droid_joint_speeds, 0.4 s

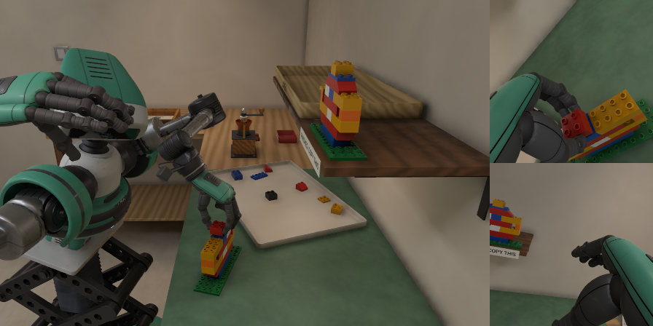R joints 17 92 70 92 105 -82 23, 404 -441 464, 58 42 -70, 80 -12 59, 96, tips 15 -12 123, 21 106 124, 4 106 125, -13 107 122, -28 104 102. L joints 132 10 -91 102 78 -87 89, 475 -110 125, 2 0 -100, -100 7 -2, 26, tips 15 -26 124, 24 -66 125, 6 -66 125, -10 -42 56, -22 -42 51. Torso joints 133. Base. Camera 684 -865 621, -17 91 -39, 98 19 1

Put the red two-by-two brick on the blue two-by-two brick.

[0.00, 0.00, 0.00, 0.00, 0.00, 0.00, 0.00, 0.00, 0.000, 0.000, 0.000, 0.000, 0.000, 0.000, 0.000, 0.000, 0.000, 0.000, 0.000, 0.000, 0.000, 0.000, 0.000, -0.02, -0.01, -0.03, 0.01, -0.05, 0.01, 0.03, 0.89, 0.000, 0.000, 0.000, 0.000, 0.000, 0.000, 0.000, 0.000, 0.000, 0.000, 0.000, 0.000, 0.000, 0.000, 0.000, 0.000, 0.000, 0.000, 0.000]
